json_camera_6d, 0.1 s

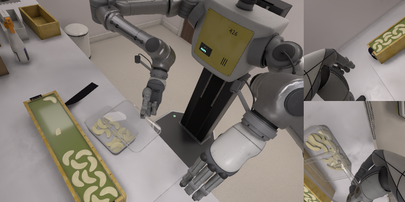R -31 51 665, -25 74 -62, -7 63 78, 0, tips 19 44 123, 20 58 123, 7 49 68, -11 47 61. L 123 160 455, -14 66 74, 76 -40 51, 104, tips 9 10 133, 25 -112 135, 7 -113 135, -11 -113 131. Camera 632, 14 -66 -74
{"right": {"position": [-0.031, 0.051, 0.665], "rotation": [-0.967, -0.233, 0.104, -0.067, 0.626, 0.777], "gripper": 0.000, "thumb": [0.019, 0.044, 0.123], "index": [0.020, 0.058, 0.123], "middle": [0.007, 0.049, 0.068], "ring": [-0.011, 0.047, 0.061]}, "left": {"position": [0.123, 0.160, 0.455], "rotation": [-0.632, -0.634, 0.445, 0.762, -0.403, 0.507], "gripper": 0.104, "thumb": [0.009, 0.010, 0.133], "index": [0.025, -0.112, 0.135], "middle": [0.007, -0.113, 0.135], "ring": [-0.011, -0.113, 0.131]}}

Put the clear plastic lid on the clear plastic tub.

{"right": {"position": [-0.070, 0.032, 0.679], "rotation": [-0.974, -0.207, 0.097, -0.058, 0.634, 0.771], "gripper": 0.000, "thumb": [0.019, 0.048, 0.120], "index": [0.020, 0.054, 0.121], "middle": [0.007, 0.049, 0.068], "ring": [-0.011, 0.046, 0.061]}, "left": {"position": [0.123, 0.160, 0.456], "rotation": [-0.632, -0.633, 0.447, 0.762, -0.403, 0.507], "gripper": 0.104, "thumb": [0.009, 0.010, 0.133], "index": [0.025, -0.112, 0.135], "middle": [0.007, -0.113, 0.135], "ring": [-0.011, -0.113, 0.131]}}
